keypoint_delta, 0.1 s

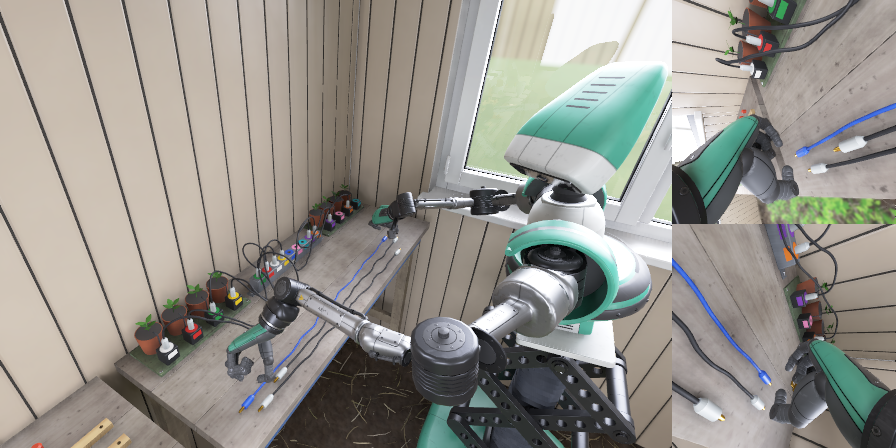R 208 686 1144, 34 82 46, -86 7 50, 18, tips 17 24 106, 17 70 108, 6 43 74, -10 40 66, -21 39 59. L -160 680 488, 4 81 -59, 95 -20 -22, 19, tips 17 -23 107, 17 -70 108, 7 -44 74, -10 -41 66, -22 -39 59. Base. Camera 734, 2 50 87, 100 -3 0

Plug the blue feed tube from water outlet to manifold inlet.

R501503498505497500497498504t500500500i500500500m500500501r500500500l501500500 L499504496503498495494500498t500500500i500499500m500500500r500500499l500500500 B500500500
